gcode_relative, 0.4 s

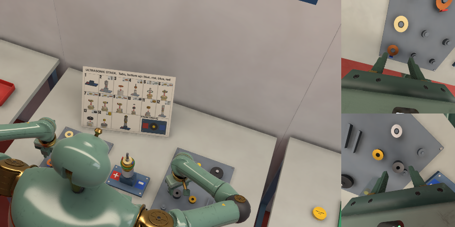R 416 -227 60, 0 0 -100, -73 69 0, 56. L 360 324 71, 0 -1 -100, 7 -100 1, 56. Base. Camera -391 -360 1641, 59 15 -79, 33 -94 7

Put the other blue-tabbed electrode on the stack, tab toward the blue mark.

T2 G91 G1 X-1.8 Y15.3 Z-7.2 A0.2 B-0.2 C-4.3 S55.8
